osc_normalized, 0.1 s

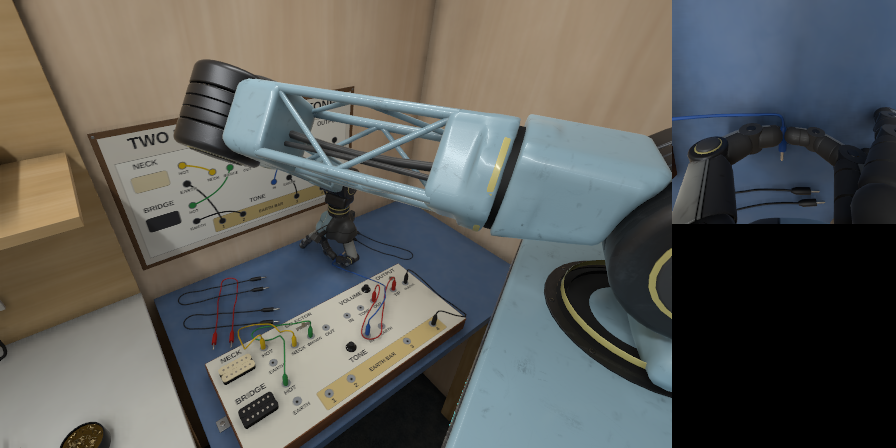R 615 -341 3, 2 1 -100, 98 -19 2, 2, tips 0 -14 156, 30 117 163, 0 11 158, -30 118 162. Base. Camera 182 341 724, 44 -68 -59, -84 -55 2

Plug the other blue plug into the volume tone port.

[0.000, 0.000, 0.040, 0.000, 0.000, 0.000, 1.00, 0.000, 0.000, 0.000, 0.000, -0.009, 0.007, 0.000, 0.000, 0.000, 0.000, -0.009, 0.007, 0.000, 0.000, 0.000]
